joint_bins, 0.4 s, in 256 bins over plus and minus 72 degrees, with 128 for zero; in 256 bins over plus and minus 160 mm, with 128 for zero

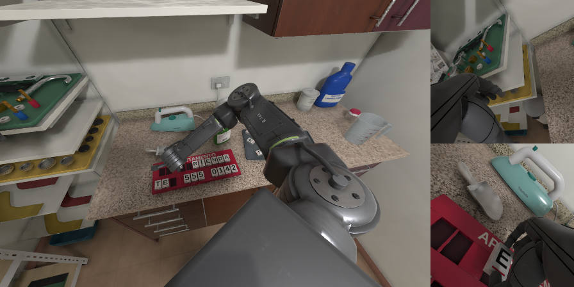R joints 86 36 -120 108 38 -76 120, 508 -172 954, 0 0 -100, 87 -49 0, 23, tips 13 15 91, 14 63 91, 5 38 53, -9 35 47, -18 35 43. L joints 132 43 -115 105 88 -68 62, 547 166 1295, 0 0 -100, -100 0 0, 81, tips 13 10 103, 18 -89 104, 3 -90 105, -11 -90 102, -24 -88 86. Torso joints 856. Base. Head -41 48. Camera 114 -52 1524, 50 -44 -75, -66 -75 0

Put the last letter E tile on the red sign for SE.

127 117 128 117 131 130 128 23 128 128 128 128 128 128 128 128 128 128 128 128 128 128 128 128 128 128 128 128 128 128 255 128 128 128 128 128 128 128 128 128 128 128 128 128 128 128 128 128 128 128 128 128
